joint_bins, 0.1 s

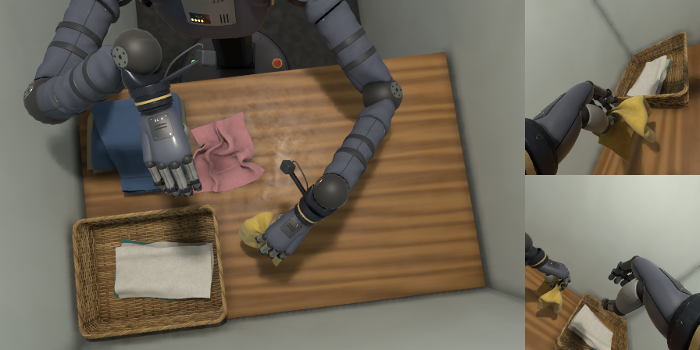R joints 99 16 -50 105 46 -99 53, 538 6 482, 47 14 -87, 83 25 50, 40, tips 15 19 124, 21 74 126, 4 74 126, -12 75 122, -27 76 109. L joints 68 40 -48 87 79 -59 -10, 666 151 230, 24 -24 -94, -67 66 -34, 7, tips 14 -40 123, 27 -61 125, 5 -64 126, -13 -57 121, -28 -57 109. Torso joints 641. Base. Camera 604 134 1169, -10 0 -100, -2 100 0

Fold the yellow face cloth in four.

128 128 128 128 128 128 128 106 128 128 128 128 128 128 128 128 128 128 128 128 128 128 128 124 136 131 135 131 128 127 0 128 128 128 128 128 128 128 128 128 128 128 128 128 128 128 128 128 128 128
